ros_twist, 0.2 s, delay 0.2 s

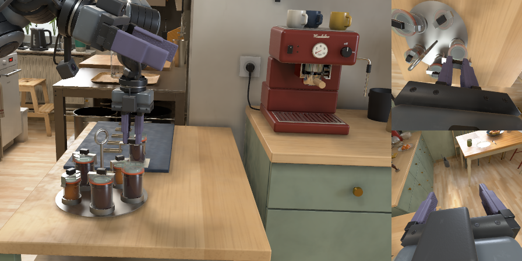R 527 -292 1227, 93 -9 -36, -10 -100 1, 94. L 431 114 969, -1 0 -100, 99 -11 -1, 21. Base. Camera 563 -953 1302, 2 96 -28, 100 -1 4

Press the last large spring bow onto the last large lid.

right_twist: {linear: {x: 0.000, y: 0.000, z: 0.000}, angular: {x: 0.00, y: 0.00, z: 0.00}}
right_gripper: {position: 0.094}
left_twist: {linear: {x: 0.001, y: -0.004, z: -0.020}, angular: {x: 0.00, y: 0.00, z: 0.00}}
left_gripper: {position: 0.000}
cmd_vel: {linear: {x: 0.000, y: 0.000}, angular: {z: 0.00}}
